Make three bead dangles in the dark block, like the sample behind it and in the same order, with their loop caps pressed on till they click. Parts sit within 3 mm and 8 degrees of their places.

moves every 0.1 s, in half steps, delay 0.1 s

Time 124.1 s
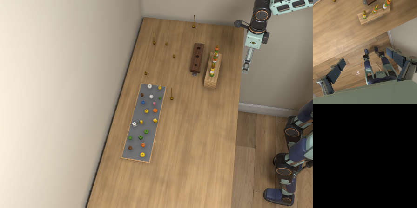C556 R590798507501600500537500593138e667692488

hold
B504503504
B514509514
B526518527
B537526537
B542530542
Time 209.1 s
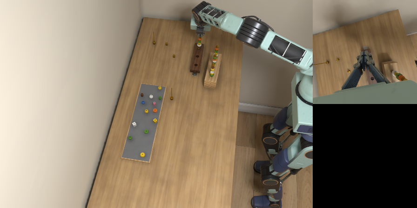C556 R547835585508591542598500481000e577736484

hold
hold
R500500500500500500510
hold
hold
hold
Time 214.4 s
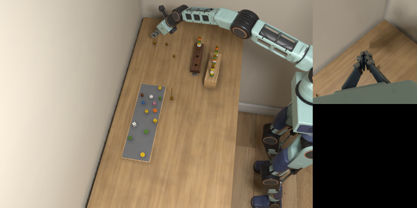C556 R488849600454582535560500580001e581759521

R554460468500528498500e490424426
R565472464500532498500
R571484462500536498500
R573494462500536498500
R574498459500538498500
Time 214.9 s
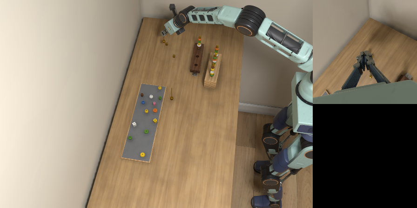C556 R503840592464582545578501562001e580740504

R573498460500538498500
R573498460500536498500
R573500460500536498500
R575502461500538498500
R573502460500538498500
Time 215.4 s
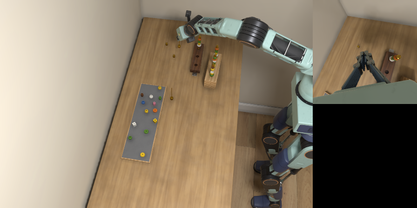C556 R523839581480582554594501533001e577735481

R571504460502536500500
R565508464501532498500
R553510473500526498500
R538512480500520498500
R525508486500514500500
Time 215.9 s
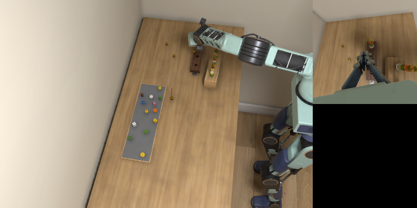C556 R540840572498582558600501503001e576738464

R513504493
hold
R500500502500500498500
hold
hold
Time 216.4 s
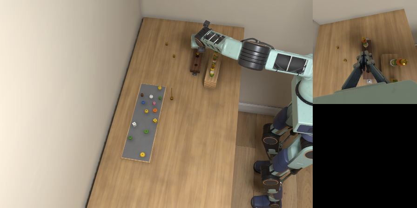C556 R544841570502582558600500497001e576740461

hold
R500504498
R500508498
R500510498
R500510500
